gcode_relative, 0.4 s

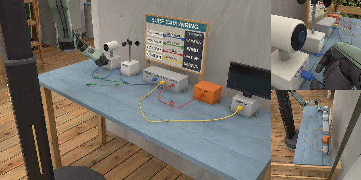R 450 441 845, 47 19 -86, 41 -91 2, 10, tips 22 36 128, 23 77 131, 8 53 89, -13 49 79. Base. Camera -219 -1259 1491, 43 80 -42, 88 -48 0

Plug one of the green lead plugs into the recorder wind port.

G91 G1 X-29.0 Y-19.6 Z9.3 A1.1 B-2.2 C8.5 S10.2
